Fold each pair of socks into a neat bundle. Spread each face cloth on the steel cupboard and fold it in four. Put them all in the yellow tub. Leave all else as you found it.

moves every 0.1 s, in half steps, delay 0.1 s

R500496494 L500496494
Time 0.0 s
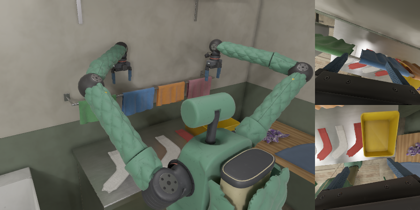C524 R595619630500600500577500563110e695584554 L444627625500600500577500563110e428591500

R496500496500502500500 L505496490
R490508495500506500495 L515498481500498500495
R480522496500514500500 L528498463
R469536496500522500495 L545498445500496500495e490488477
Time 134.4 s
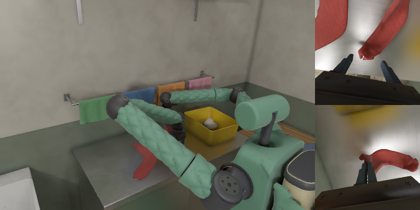C524 R526706627514599510555500416004e647645627 L536722572500600500590500543085e465610482

L506520503500534500503
L506520503501534499500
L504522502501534499506
L503526500500534500500
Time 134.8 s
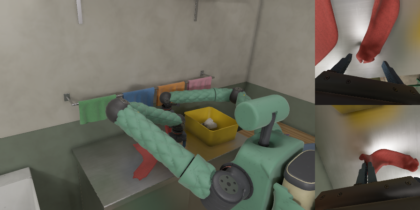C524 R526706627514599510555500416004e647645627 L537725573500600500598500522094e464613484

L503534500501530501500
L503542500501526501500e497550530
L501544499500516500500
L501540499
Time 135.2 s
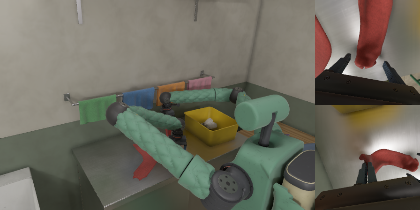C524 R526706627514599510555500416004e647645627 L537734574500600500600500501094e464620488

L500528497500502500500
L500512497
hold
hold
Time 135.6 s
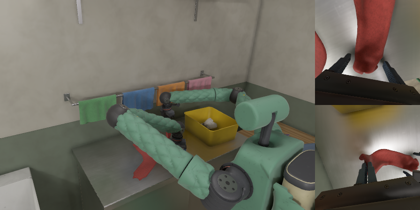C524 R526706627514599510555500416004e647645627 L537738574500600500600500500094e463622489

hold
hold
hold
L503500497
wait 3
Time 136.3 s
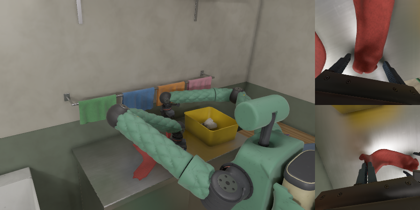C524 R526706627514599510555500416004e647645627 L537738574500600500600500500094e463622489

L500504497
L500510497
L500512497
L500508497
hold
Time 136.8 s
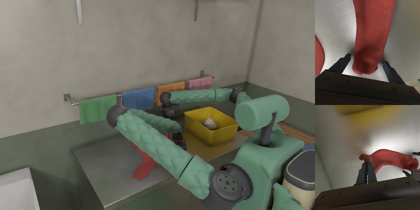C524 R526706627514599510555500416004e647645627 L537739574500600500600500500094e463624489

L501502499
L501502499
L500504497
L500504497500500500491
hold
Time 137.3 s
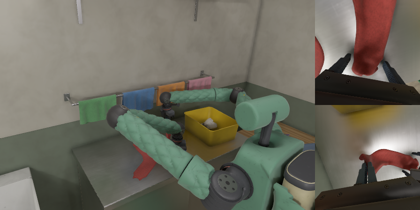C524 R526706627514599510555500416004e647645627 L537740574500600500600500500086e463624489

hold
L501502499
L501502499500500500491
hold
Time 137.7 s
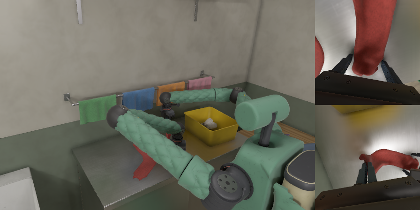C524 R526706627514599510555500416004e647645627 L537740574500600500600500500076e463624489

hold
hold
L502502496500500500491
hold
hold
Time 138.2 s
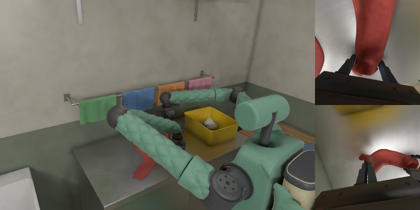C524 R526706627514599510555500416004e647645627 L537740574500600500600500500067e463624490

hold
L500502497500500500490
hold
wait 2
L500504497500500500490
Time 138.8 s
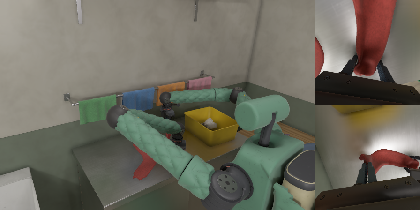C524 R526706627514599510555500416004e647645627 L537740574500600500600500500057e463624489

L500504497500500500490
hold
L502502496
L502502496500500500492
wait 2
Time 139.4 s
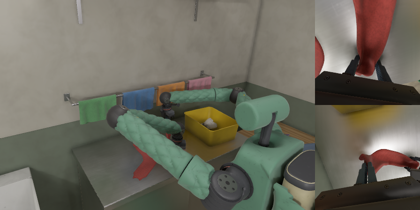C524 R526706627514599510555500416004e647645627 L537740574500600500600500500046e463624489

hold
L500502497500500500490
L500502497500500500490
hold
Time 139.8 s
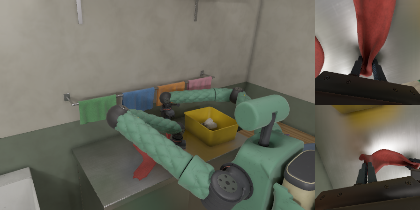C524 R526706627514599510555500416004e647645627 L537740574500600500600500500028e463624489

hold
L501502499500500500492
hold
hold
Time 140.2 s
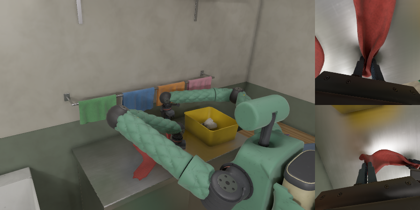C524 R526706627514599510555500416004e647645627 L537740574500600500600500500020e463624489

hold
L501502499500500500490
L501502499500500500490
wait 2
L502502496501500499495
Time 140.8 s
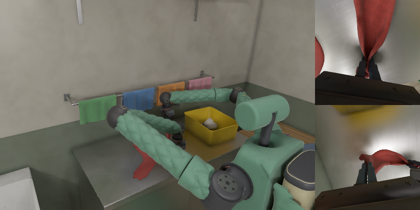C524 R526706627514599510555500416004e647645627 L537740574500600499600500500011e463624490

L502502496501500499495
L500502497500500500495
hold
hold
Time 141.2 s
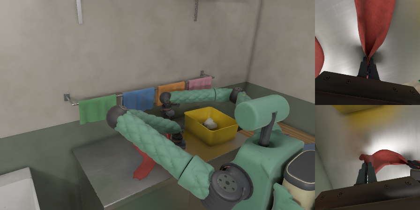C524 R526706627514599510555500416004e647645627 L537740574500600500600500500005e463624489

hold
L500504497500500500490
hold
hold
L502502496
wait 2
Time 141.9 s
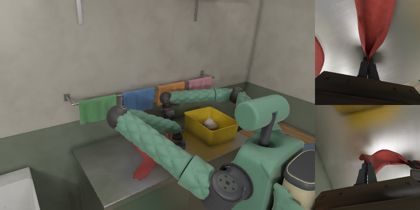C524 R526706627514599510555500416004e647645627 L537740574500600500600500500004e463624489

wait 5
L500504497
hold
hold
L500498497
R500500497 L502490496
L502476496
R500498497 L500462494501498501500
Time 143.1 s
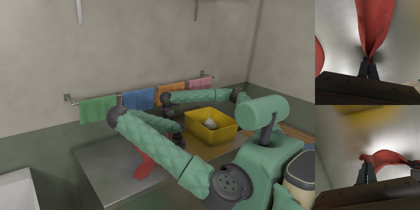C524 R526706627514599510555500416004e647645627 L537739574500600500600500499004e463624489

L499454493
L496446493e495496491
L492438491500504500500e495492488
L490430490501508501500e494490484
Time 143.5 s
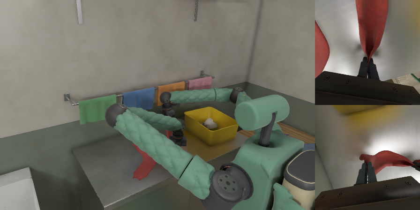C524 R526706627514599510555500416004e647645627 L538731572501600500600499500004e462619484

L488428487501508501500e492492483
L486422485500508503500
R500498494500502500500 L485416484503510503500
L485382481504510504500
